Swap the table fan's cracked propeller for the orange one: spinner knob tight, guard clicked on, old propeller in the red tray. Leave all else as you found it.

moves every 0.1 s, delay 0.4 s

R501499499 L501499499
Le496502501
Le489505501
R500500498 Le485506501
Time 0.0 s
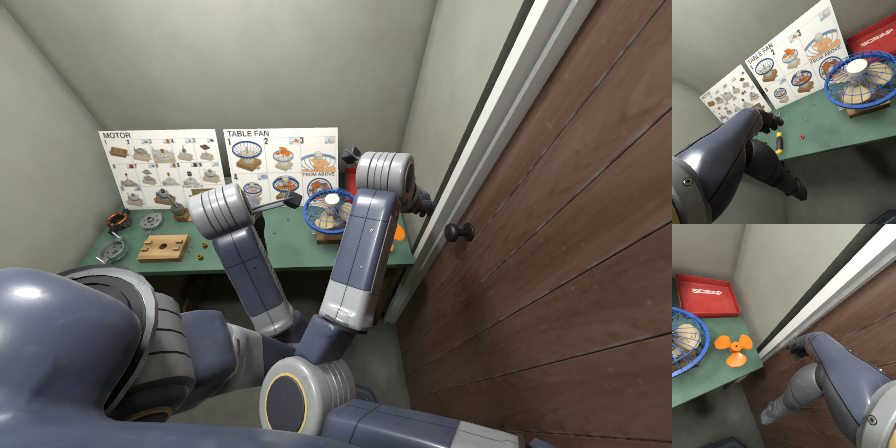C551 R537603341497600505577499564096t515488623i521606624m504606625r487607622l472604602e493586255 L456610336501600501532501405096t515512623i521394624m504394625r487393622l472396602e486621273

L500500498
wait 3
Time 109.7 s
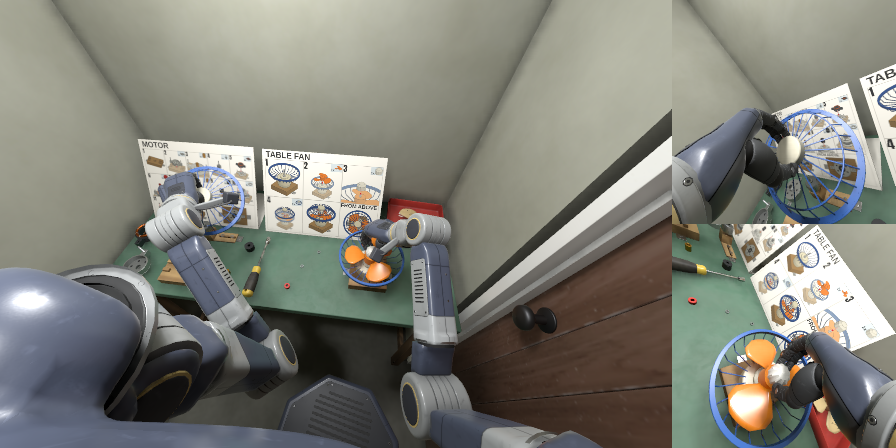C551 R528644345500600500453500588025t514526624i523567625m506566625r491540559l479539553e543624253 L411607364480584550543554428038t515480624i524427625m507428626r490457556l478458551e469627271

R498500499499552499500
R498500499499552500500r500501499l500501499
R498500500500553500500
R499500500499552499500
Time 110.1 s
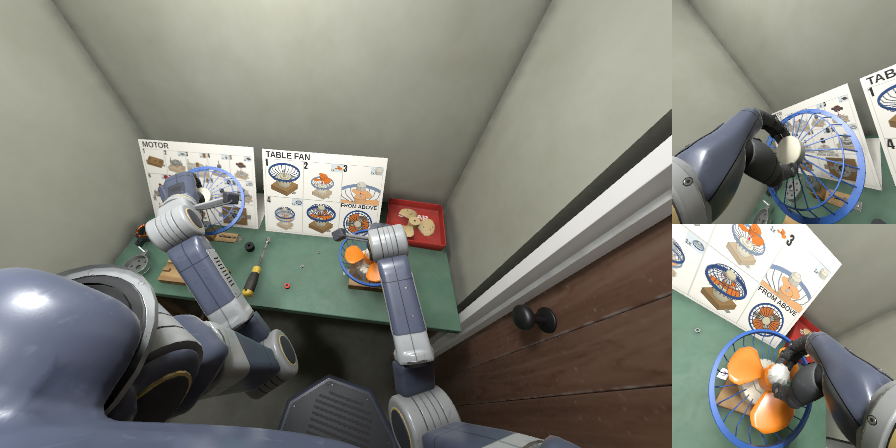C551 R528644345499600500530500595025t514526624i524567625m506566625r490541557l479540552e537624249 L411607364480584551543554428038t515480624i524427625m507428626r490457556l478458551e469627271

R499500500499552499500
R499499500499549499500
R499499500499530500500
R500499500500510500500
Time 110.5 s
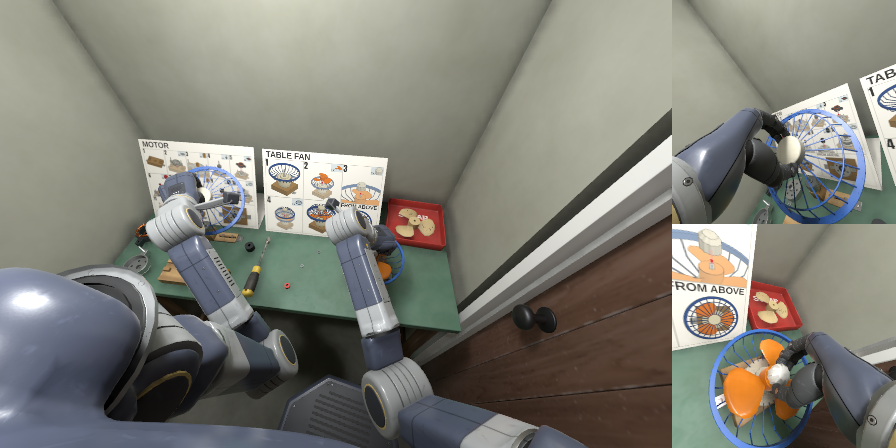C551 R528644345499600501589501545025t514526624i524566625m506566625r490542556l478542551e525615259 L412608364480584551543554428038t515480624i524427625m507428626r490457556l478458551e469627271

R500499499500501500500t506524492r500501500
hold
R500499500
hold
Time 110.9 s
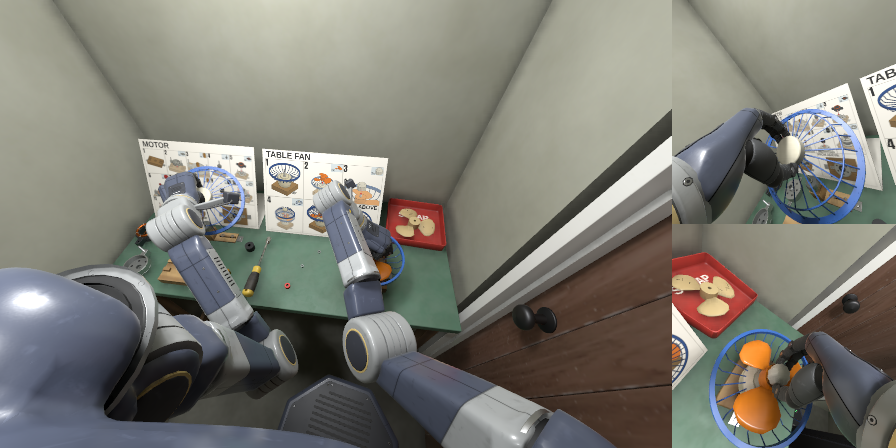C551 R528644345500600500598500481025t513526624i524566625m506566625r490542556l478542551e519601274 L412608364480584551543554428038t515480624i524427625m507428626r490457556l478458551e469627271

Rt504518495i498490497m500491497 Lt506456482i498522493m498520493
R500499500t501506499i499497499m500497499
R500499500500499500500t500499500i500501500m500501500
R500499500500498500500t500498500i500502500m500502500
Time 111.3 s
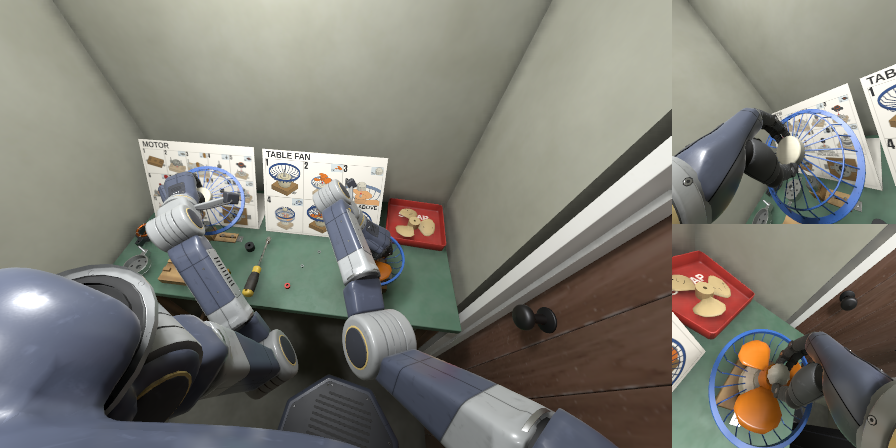C551 R528644345500600500598500480025t514526624i524567625m506566625r490543556l478542551e519600274 L412608364480584551543554428038t515480624i524427625m507428626r490457556l478458551e469627271

R500499500500495500500t500497500i500503500m500503500
R500500499500477500500t501496500i500504500m500504500
R500500499500457500500t501496500i500504500m500506500r500498503l500498504
R500499498500449500500i500503500r500497504l500499503e516536462
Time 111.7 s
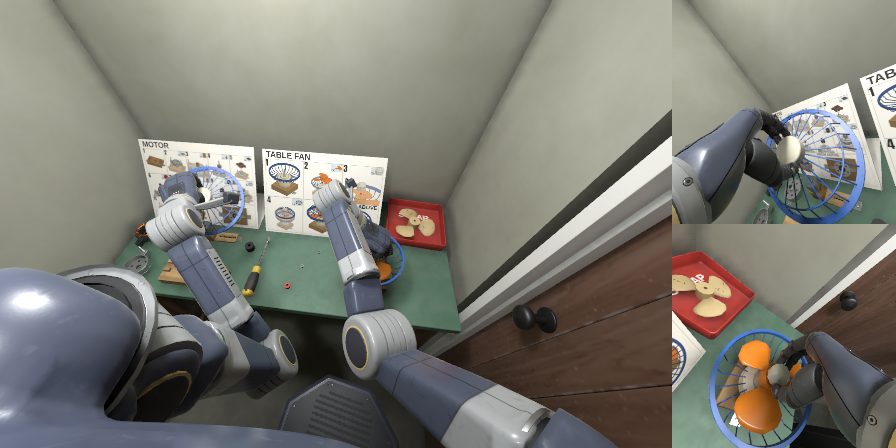C551 R528644345500600500598500480029t514524624i524568625m506567625r490543556l478542551e519600274 L412608364480584551543554428037t516480624i524427625m505429626r490457556l478458551e469627271

R501499497500448500500t500499500r500498506l501498506
R501500498500447500500l500499503
R501500499500447500500m501500500l500500503
R501499499500448500500r500500502l500500502
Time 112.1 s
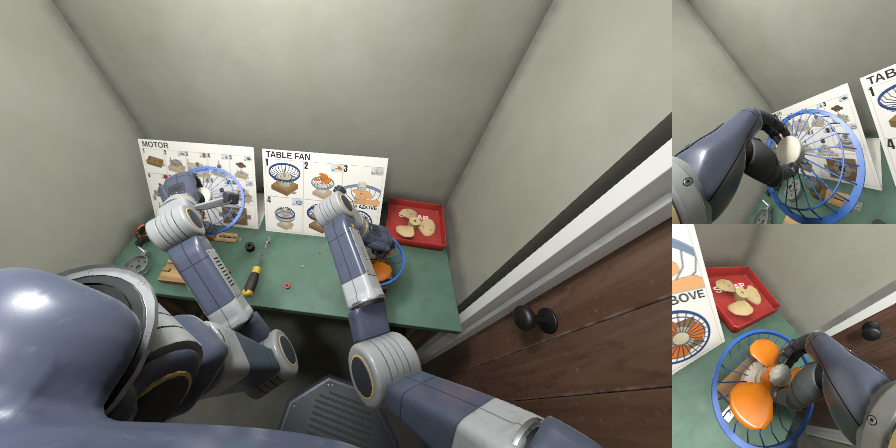C551 R528644345500600500597500524037t515520624i524573625m506573625r490542558l478541552e521609266 L412608364480584550543554428037t516480624i524427625m505429626r490457556l478458551e469627270

R501499499500448500500r500500502
R501499499500448501500r500500502
R501500499500448501500r500500502l500500501
R501500499501447501500r500500502
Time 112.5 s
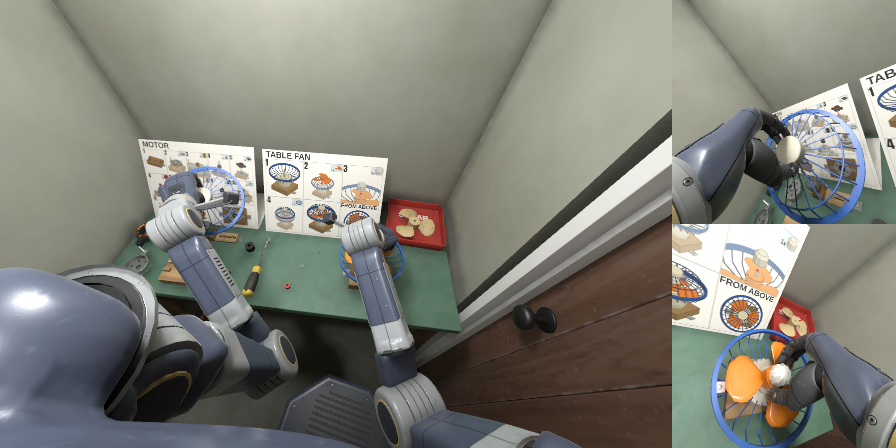C551 R527644345500600500550500587039t515520624i524574625m506574625r490541562l478540557e532621252 L412608364480584550543554428037t516480624i524427625m505429626r490457556l478458551e469627271

R501499499500447501500e505493523
R501499500500448501500l501500501
R500499500500447501500 Lt504457482i497523493m501519493
R501499499500447501500
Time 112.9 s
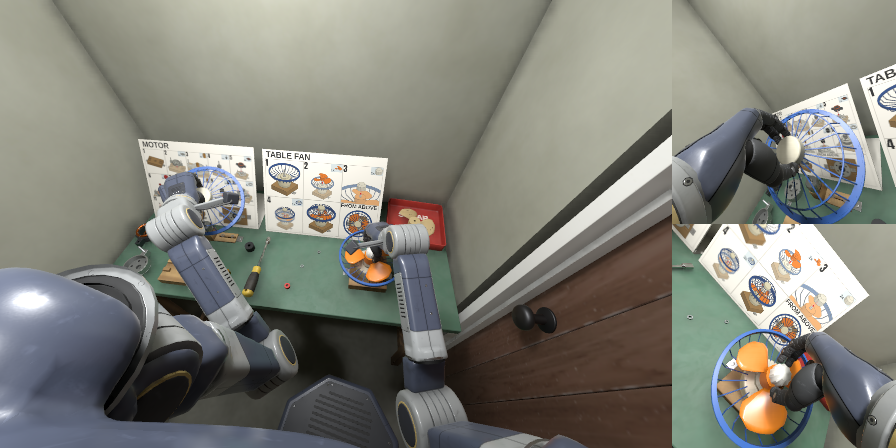C551 R527644345501600500473501596039t515520624i524574625m507574625r490540565l478540558e541624250 L411608364480584551543554428037t516480624i524427625m505429626r490457556l478458551e469627271

R501498499500447500500
R501498499499447500500
R502498499499448500500
R502499499500448500500
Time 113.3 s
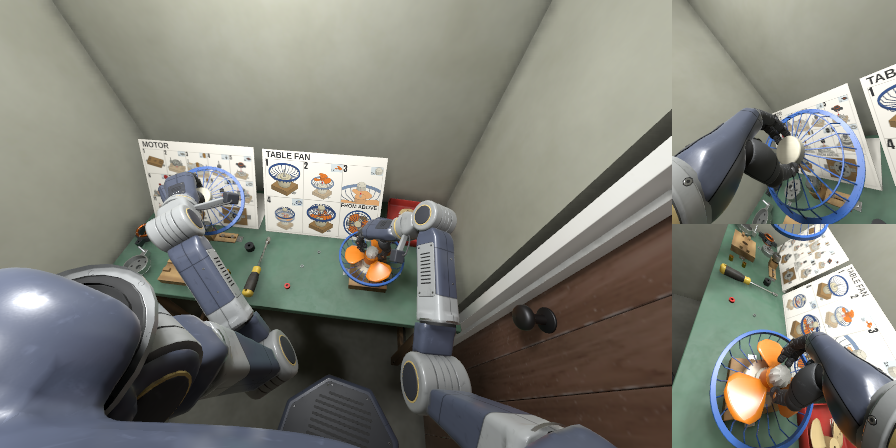C551 R527644345501600501412500548039t515520624i524574625m507574625r490540566l479540559e544620262 L411608364480584551543554428037t516480624i524427625m506429626r490457556l478458551e469627271

R501499498500452500500
R501498498500470501500
hold
R501499498500499500500
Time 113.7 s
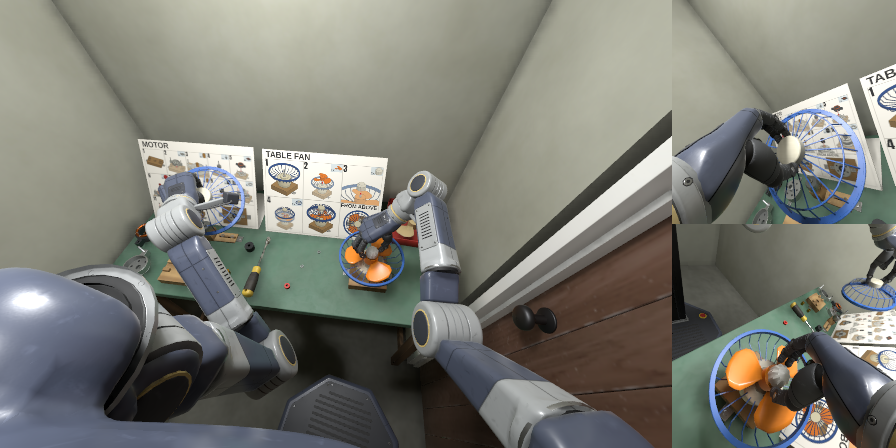C551 R527644345501600500405501470039t515520624i524574625m507574625r490540566l479540559e549607280 L411608364480584551543554428037t515480624i525427625m507429626r490457556l478458551e469627270

hold
hold
hold
Rt500504500i500496500m500496500
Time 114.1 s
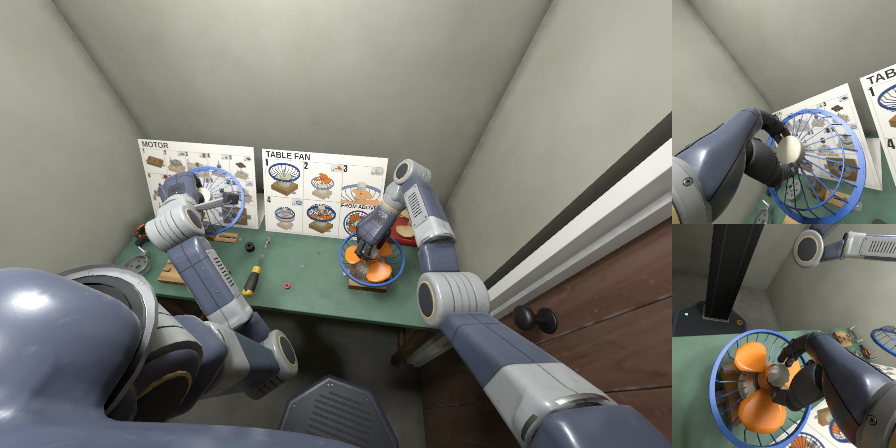C551 R528644345500600500422500438039t515520624i524574625m507574625r490540566l479540559e551596289 L411608364480584551543554428037t515480624i525427625m507429626r490457556l478458551e469627270

R500500498500501500500i500495500m500495500
Rt500504500i500495500m500495500
R501499498500501500500t500504500i500495500m500495500
Ri500495500m500495500
R501500499501502500500t500498500i499500500m500495500
